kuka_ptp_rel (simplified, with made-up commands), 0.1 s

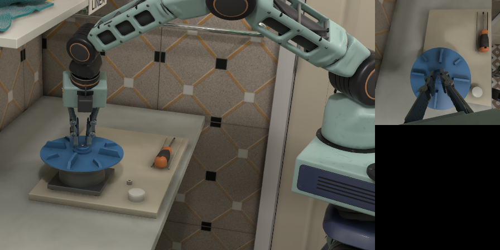R joints -52 56 -44 83 20 45 63, 624 162 137, 25 -29 -93, -78 -63 -1, 17. Torso joints 424. Base. Camera -207 1276 752, 41 -83 -38, -88 -47 7

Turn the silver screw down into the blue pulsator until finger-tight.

PTP_REL {A1 0.54, A2 -2.14, A3 1.73, A4 2.75, A5 -1.01, A6 -3.63, A7 -5.31}
GRIP(16.8)
